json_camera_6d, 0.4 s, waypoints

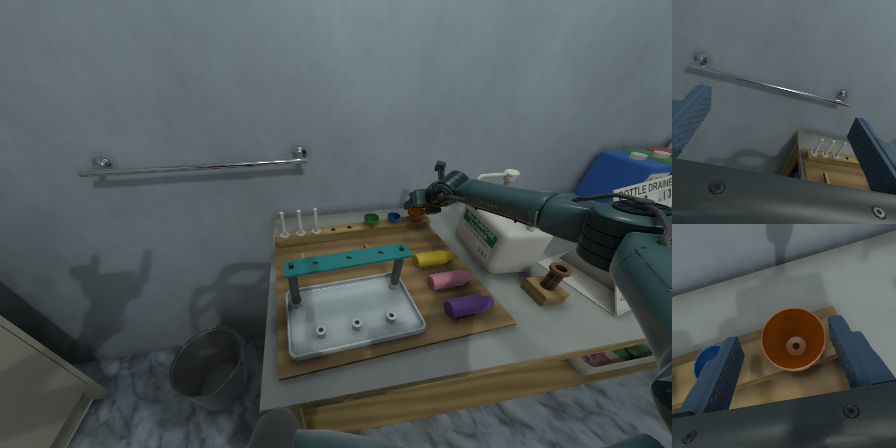R 270 -61 780, -6 14 99, 100 -7 7, 69. L -368 -88 102, -10 -44 89, 99 -12 5, 110. Base. Head -12 36. Camera 514, 0 -81 -59
{"right": {"position": [0.270, -0.061, 0.780], "rotation": [-0.074, -0.988, 0.132, 0.996, -0.066, 0.067], "gripper": 0.069}, "left": {"position": [-0.368, -0.088, 0.102], "rotation": [-0.082, -0.888, -0.451, 0.992, -0.117, 0.050], "gripper": 0.110}, "base": [0.000, 0.000, 0.000], "head": [-0.208, 0.630]}

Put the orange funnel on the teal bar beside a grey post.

{"right": {"position": [0.272, -0.039, 0.815], "rotation": [-0.074, -0.988, 0.132, 0.996, -0.066, 0.068], "gripper": 0.069}, "left": {"position": [-0.368, -0.088, 0.102], "rotation": [-0.082, -0.888, -0.452, 0.992, -0.117, 0.050], "gripper": 0.110}, "base": [0.000, 0.000, 0.000], "head": [-0.208, 0.630]}
